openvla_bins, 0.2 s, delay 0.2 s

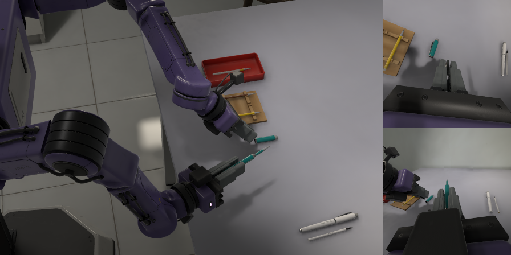R 96 84 1378, 80 -45 40, 60 54 -59, 10. L 136 15 1526, 66 45 61, 33 55 -77, 9. Camera 1983, -1 -66 -75

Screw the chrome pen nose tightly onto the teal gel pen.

128 128 128 128 128 128 0 141 126 110 107 127 110 1
